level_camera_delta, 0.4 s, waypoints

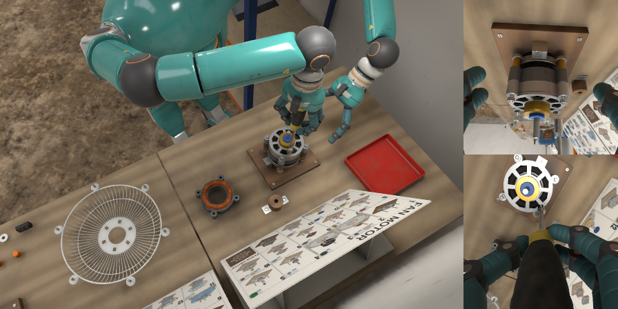R 129 667 433, 0 100 0, 86 0 -51, 15, tips 0 -17 145, 12 15 145, -12 16 146. L 223 804 525, -50 82 -28, 48 -1 -88, 105, tips 0 61 146, 12 -60 147, -12 -61 147. Base. Camera 930, -2 88 47, 100 3 0

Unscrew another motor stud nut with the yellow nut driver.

R489500496500608500485t500523489i500482492m500482493 L500500500500500500501t500501500i500500500m500500500 B500500500
